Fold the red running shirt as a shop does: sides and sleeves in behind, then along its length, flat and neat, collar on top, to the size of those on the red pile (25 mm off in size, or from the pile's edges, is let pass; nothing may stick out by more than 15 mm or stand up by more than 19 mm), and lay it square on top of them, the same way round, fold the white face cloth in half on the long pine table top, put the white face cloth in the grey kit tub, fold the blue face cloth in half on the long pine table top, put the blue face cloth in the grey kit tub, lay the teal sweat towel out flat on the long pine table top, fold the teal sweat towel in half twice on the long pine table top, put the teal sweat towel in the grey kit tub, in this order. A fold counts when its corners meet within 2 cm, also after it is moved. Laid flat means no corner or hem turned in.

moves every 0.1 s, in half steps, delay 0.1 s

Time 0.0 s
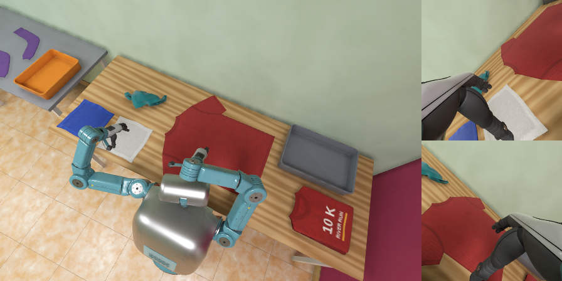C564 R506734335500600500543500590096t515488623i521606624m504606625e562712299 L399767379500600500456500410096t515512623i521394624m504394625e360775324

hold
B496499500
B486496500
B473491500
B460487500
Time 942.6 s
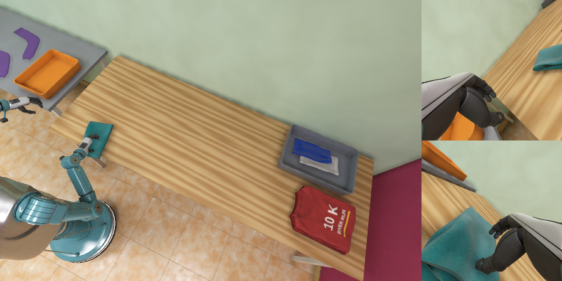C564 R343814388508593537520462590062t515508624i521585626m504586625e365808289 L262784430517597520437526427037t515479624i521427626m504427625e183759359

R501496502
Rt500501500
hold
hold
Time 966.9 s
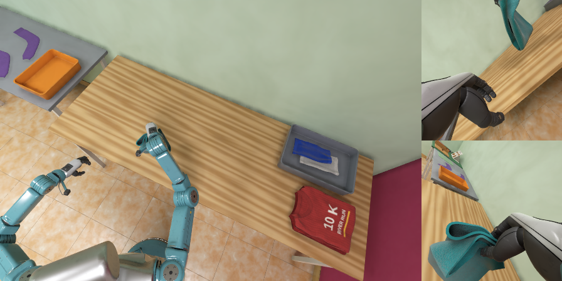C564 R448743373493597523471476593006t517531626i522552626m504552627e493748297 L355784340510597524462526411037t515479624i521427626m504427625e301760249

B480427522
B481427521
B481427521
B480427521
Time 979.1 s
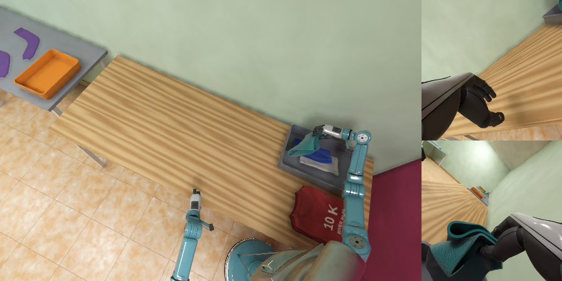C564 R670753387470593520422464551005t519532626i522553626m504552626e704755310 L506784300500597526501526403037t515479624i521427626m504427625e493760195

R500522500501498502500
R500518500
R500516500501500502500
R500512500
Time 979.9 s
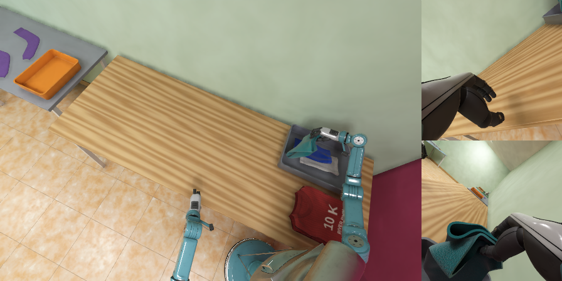C564 R670759387469593520422463550005t519532626i522553626m504552626e705760308 L505784300500597526501526403037t515479624i521427626m504427625e493760195

hold
hold
R499500498
hold
hold
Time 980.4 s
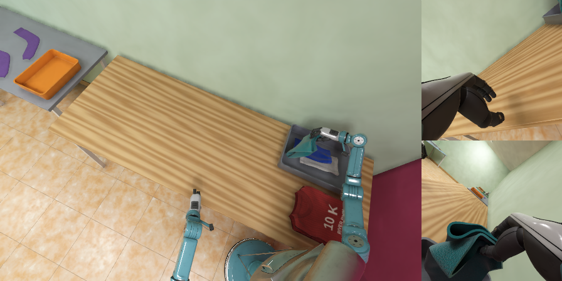C564 R670759387469593520422463550005t519532626i522553626m504552626e705760308 L505784300500597526501526403037t515479624i521427626m504427625e493760195

R500498500
hold
hold
hold
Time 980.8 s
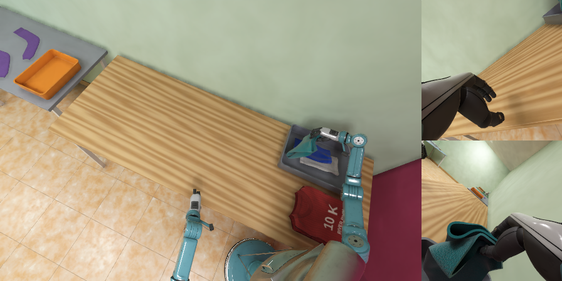C564 R670759387469593520422463550005t519532626i522553626m504552626e705760308 L506784300500597526501526403037t515479624i521427626m504427625e493760195

hold
hold
hold
hold
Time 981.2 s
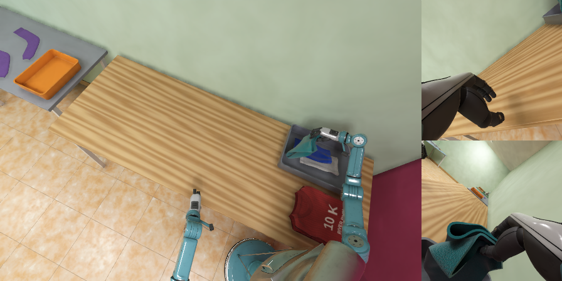C564 R670759387469593520422463550005t519532626i522553626m504552626e705760308 L506784300500597526501526403037t515479624i521427626m504427625e493760195

hold
hold
hold
hold
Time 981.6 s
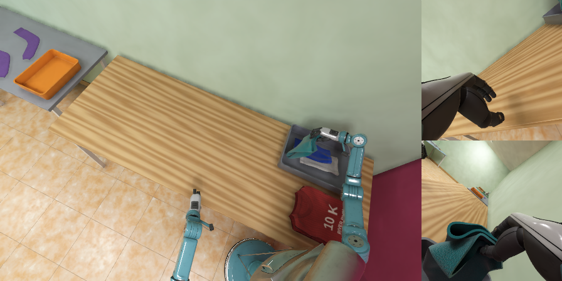C564 R670759387469593520422463550005t519532626i522553626m504552626e705760308 L506784300500597526501526403037t515479624i521427626m504427625e493760195

R500502500
R502506499501498502500
R502510499
R503512498
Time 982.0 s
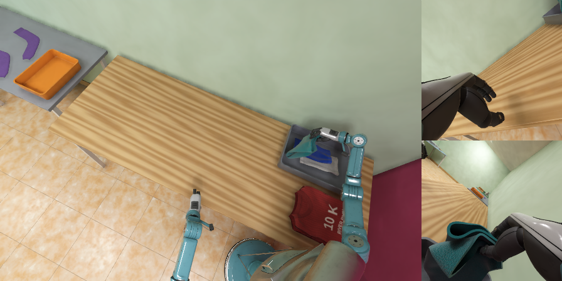C564 R670760387468593520422462550005t519532626i522553626m504552626e705760308 L505784300500597526501526403037t515479624i521427626m504427625e493760195

R503514498501498502500
R505518497502498503500
R507522496502498503500
R509524495502498503500
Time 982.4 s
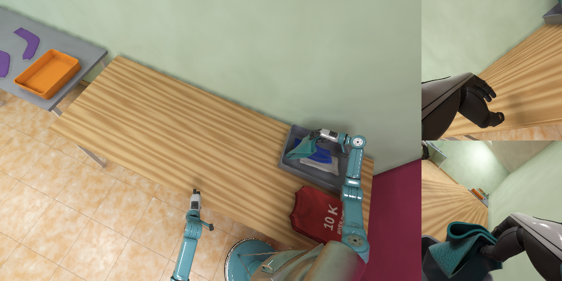C564 R671763387467592521422461549005t519532626i522553627m504552626e706762306 L505784300500597526501526403037t515479624i521427626m504427625e493760195

R511526495502496503500
R513526494502496503500
R515526493502498503500
R515526491503500505500
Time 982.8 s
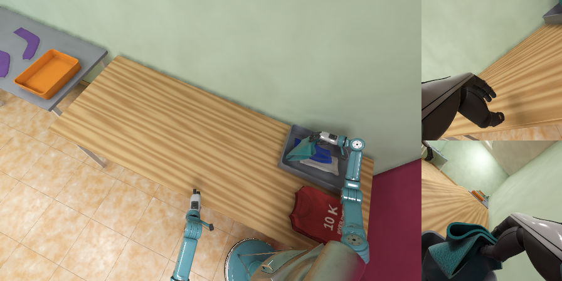C564 R673768386464591521422458547005t519532626i522553627m504552626e707766304 L505784300500597526501526403037t515479624i521427626m504427625e493760195

R517526490503500505500
R519524489503500505500
R521522488503500505500
R522524487
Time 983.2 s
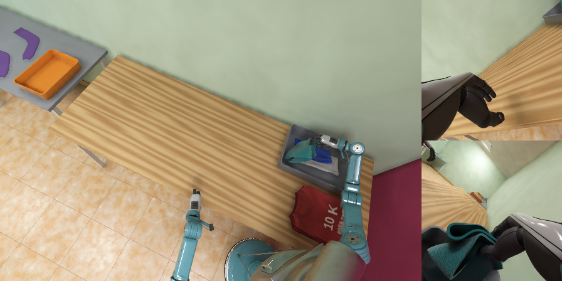C564 R676773384461589523424455546005t519532626i522553627m504552627e709770300 L506784300500597526501526403037t515479624i521427626m504427625e493760195

R525524487503500505500
R528526485503500505500
R530528484503500505500
R532526480503500505500
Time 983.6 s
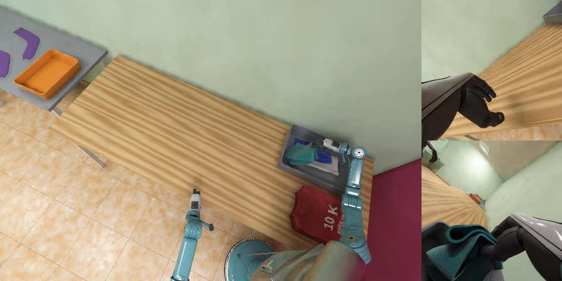C564 R681778381458587525425451545005t519532626i522553627m504552627e711774296 L505784300500597526501526403037t515479624i521427626m504427625e493760195

R534526479503502505500
R534526479
R535526481502500503500
R535526481503500505500
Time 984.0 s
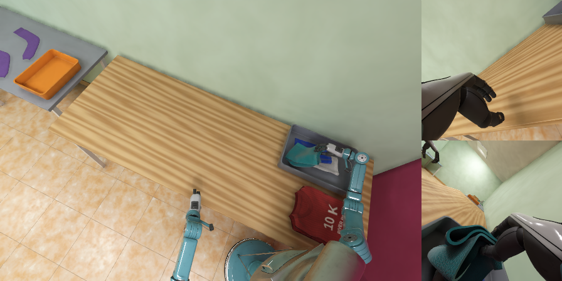C564 R688784377455585527428448545005t519532626i522554627m504552627e713778291 L506784300500597526501526403037t515479624i521427626m504427625e493760195

R534524482503502505500
R532522480502502503500
R531522481502500503500
R527520483502500503500
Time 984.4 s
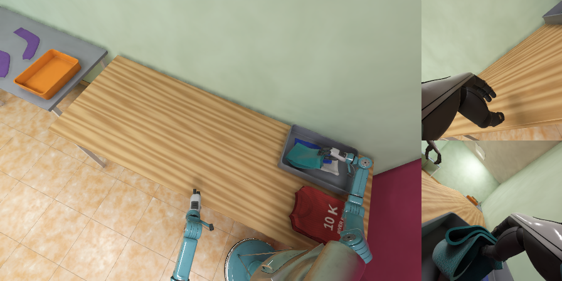C564 R696789373453583530430444544005t519532625i522554627m504552627e715780287 L506784300500597526501526403037t515479624i521427626m504427625e493760195

R524518485502502503500
R521514488
R517512490501500502500
R514508492501500502500
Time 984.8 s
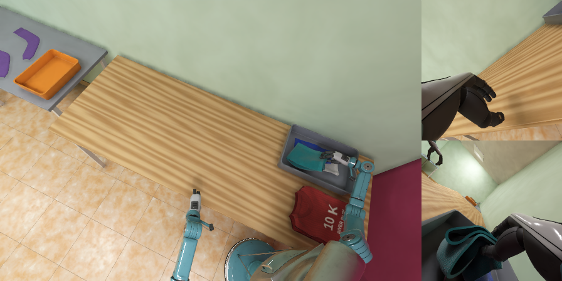C564 R701793370451582531431442544005t519532625i522554627m504552627e716782284 L505784300500597526501526403037t515479624i521427626m504427625e493760195

R510508494
R507504496
R505502497
hold
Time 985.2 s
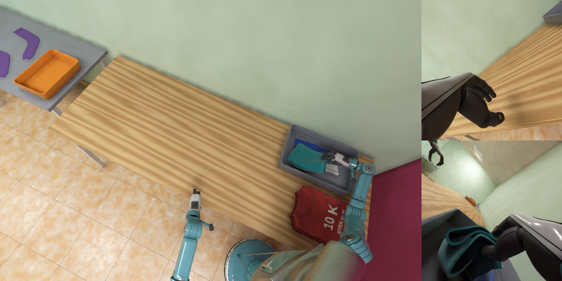C564 R703794369451581532432442544005t519532625i522554627m504552627e716782283 L506784300500597526501526403037t515479624i521427626m504427625e493760195

hold
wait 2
R500500500501500502500
hold
hold
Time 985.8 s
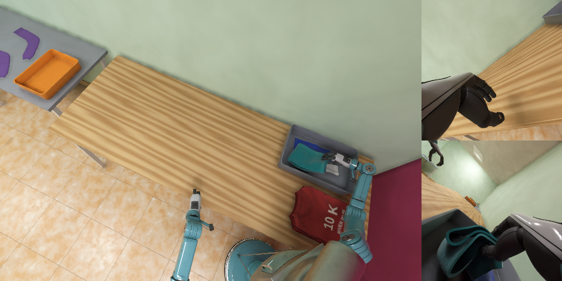C564 R703795368451581532432441544005t519532625i522554627m504552627e717782283 L505784300500597526501526403037t515479624i521427626m504427625e493760195

hold
R502502499
R506508494
R508512490
R509516488
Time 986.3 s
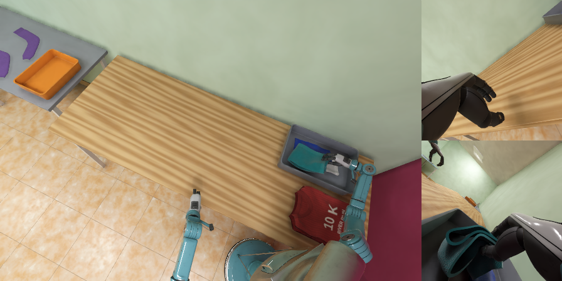C564 R704795368450581532432441544005t519533625i522554627m504552627e717782282 L505784300500597526501526403037t515479624i521427626m504427625e493760195

R512520486499500498500
R514524484
R516526483499500498500
R514526484499500498500
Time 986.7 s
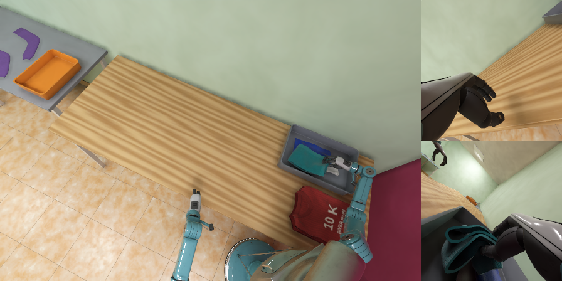C564 R706799365451581531432442544005t519532625i522554627m504552627e717783280 L505784300500597526501526403037t515479624i521427626m504427625e493760195

R513524487499500498500
R513524487498500497500
R513524490498500497500
R509520492498500497500
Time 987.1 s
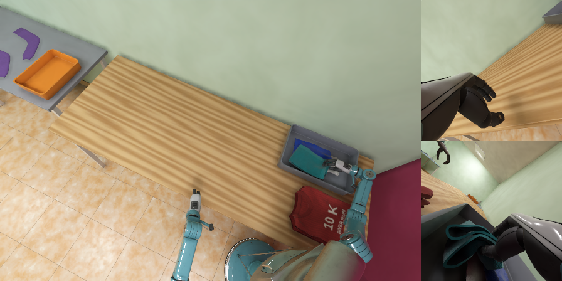C564 R710805362453583530431444545005t519532625i522554627m504552627e718784278 L505784300500597526501526403037t515479624i521427626m504427625e493760195

R507518496498500497500
R506516499
R505514501
R505510504500502500500
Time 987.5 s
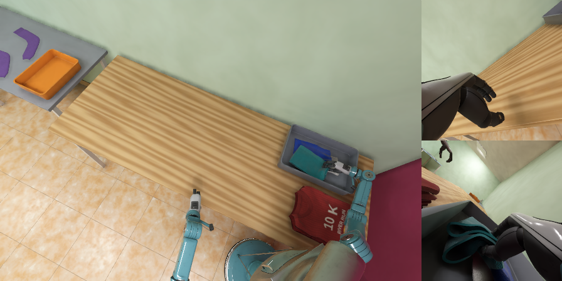C564 R711809361454584530430445546005t519532625i522554627m504552627e718784278 L505784300500597526501526403037t515479624i521427626m504427625e493760195

R505510509
R506508510500502500500
R506506510500502500500
R506506510
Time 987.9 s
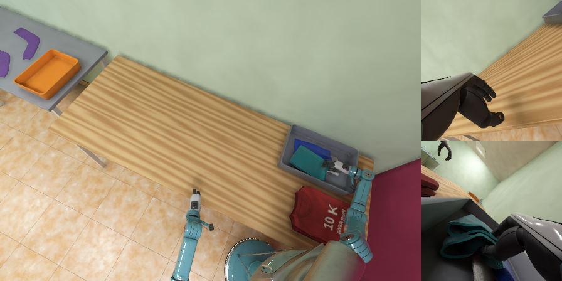C564 R712811363454584530430445547005t519532625i522553627m504552627e718783279 L505784300500597526501526403037t515479624i521427626m504427625e493760195

R506506510500502500500
R506506510
R503504510502502499500
R503502510502502499500
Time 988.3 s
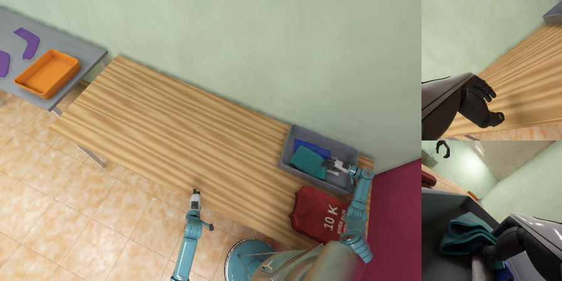C564 R714812365455584531431445547005t519532625i522553627m504552627e718782282 L505784300500597526501526403037t515479624i521427626m504427625e493760195

R502502508
hold
R500500504
hold
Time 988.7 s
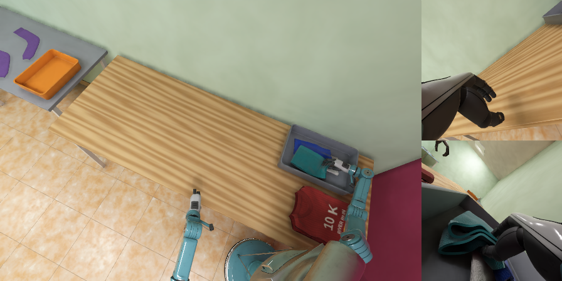C564 R714812366455584531431445547005t519532625i522553627m504552627e718781283 L505784300500597526501526403037t515479624i521427626m504427625e493760195

hold
hold
R501504495499500498500t500533486i497478490m501489493
R504506491t498518493i498492496m500500497
R504504491499500498500t497495499i500515501m500517500
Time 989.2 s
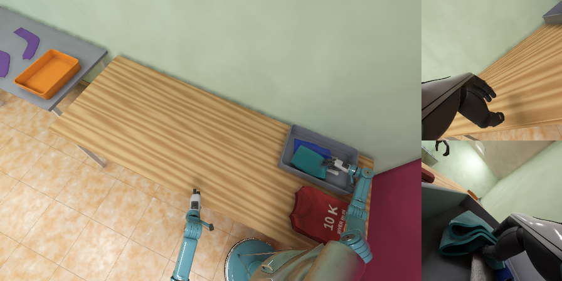C564 R714813366456584531431446548006t518532625i521554627m504552626e718781283 L505784300500597526501526403037t515479624i521427626m504427625e493760195

R505498492499500498500t497481499i500524499m501529501
R506496494t497478500i500521499m501524499
R507494496497500499500t498483499i500516497
R505494497496500498500t500494500i500506499m500503499
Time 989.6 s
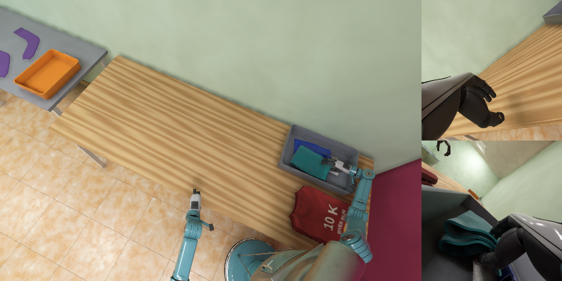C564 R715813364457585531430447548048t515515625i521577626m504580626e718781282 L506784300500597526501526403037t515479624i521427626m504427625e493760195

R504496495t500499500
R506496494499500498500t500501500m500499500
R506494494499500498500
R505494497t500501500
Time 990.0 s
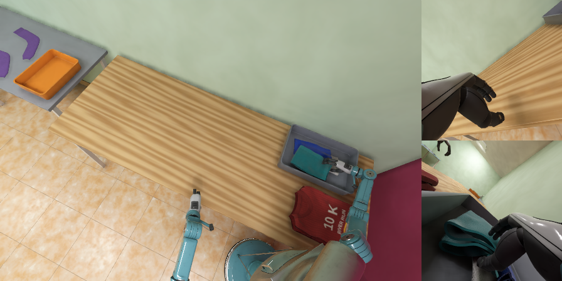C564 R716812363458586529430449549053t515512624i521581625m504581626e719781281 L505784300500597526501526403037t515479624i521427626m504427625e493760195

R505494497499500498500
R504496495499500498500
R506496494498500497500
R506496494
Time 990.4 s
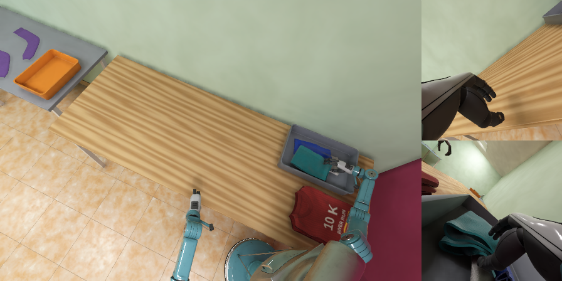C564 R717810362459587529429450549052t515513624i521581625m504580625e720781280 L505784300500597526501526403037t515479624i521427626m504427625e493760195

R505494497499500498500
R505496497499500498500
R504496495
R504496495499500498500
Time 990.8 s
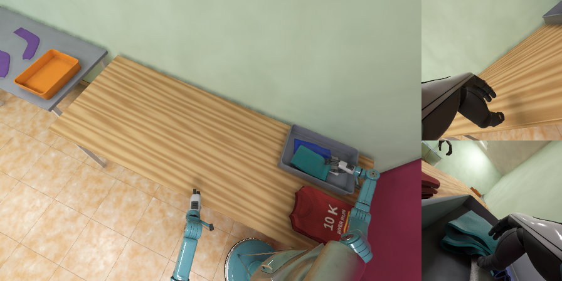C564 R719810361460588528428452550052t515513624i521581625m504580625e721780279 L505784300500597526501526403037t515479624i521427626m504427625e493760195

R504496495499500498500
R503496498499500498500
R502494499499500498500
R502492499
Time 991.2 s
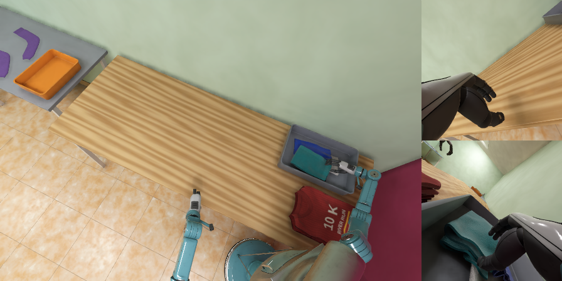C564 R720809361461588527428453550052t515513624i521581625m504580625e722780278 L506784300500597526501526403037t515479624i521427626m504427625e493760195

R502488496499502498500
R502482496498502497500
R502478496495502496500
R502474496
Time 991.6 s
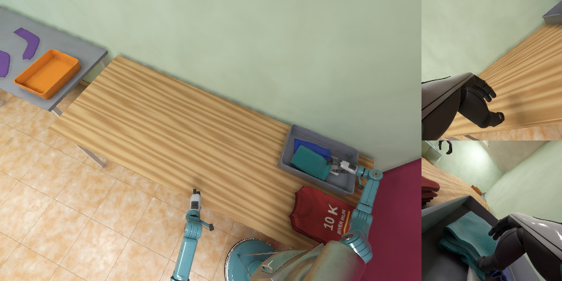C564 R720806360464589526427455552052t515513624i521581625m504580625e722780277 L506784300500597526501526403037t515479624i521427626m504427625e493760195

R501472495498502497500
R500472493497504495500
R499472491496506493500
R498470489495508496500
